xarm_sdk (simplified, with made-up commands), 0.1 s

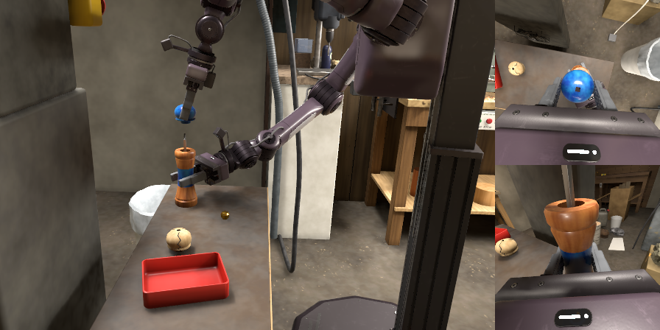R 553 168 793, 62 76 -17, 77 -63 0, 40. L 534 161 972, 27 10 -96, 33 -94 0, 53. Base. Camera 101 1129 1195, 25 -91 -32, -96 -28 3
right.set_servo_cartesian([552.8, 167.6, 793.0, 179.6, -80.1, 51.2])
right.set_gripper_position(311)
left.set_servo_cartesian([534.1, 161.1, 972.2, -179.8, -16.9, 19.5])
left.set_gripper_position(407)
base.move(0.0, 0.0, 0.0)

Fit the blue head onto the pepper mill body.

right.set_servo_cartesian([552.7, 167.5, 793.5, 179.3, -80.2, 51.4])
right.set_gripper_position(234)
left.set_servo_cartesian([539.1, 154.0, 954.8, -180.1, -17.1, 18.8])
left.set_gripper_position(332)
base.move(-0.1, 0.0, 0.0)
